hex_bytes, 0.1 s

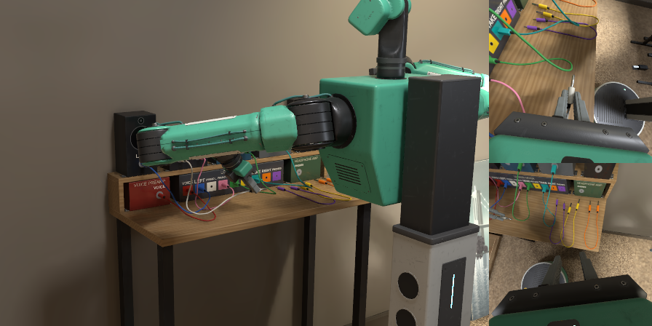R 434 349 2164, -38 88 27, 59 0 81, 37. L 34 552 2049, 53 77 35, 55 0 -83, 13. Base. Camera 632, 0 22 97, 100 -1 0

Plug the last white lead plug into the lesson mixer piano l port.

800800800800800800AAD85A83E76C9067F16D8FF9800800800
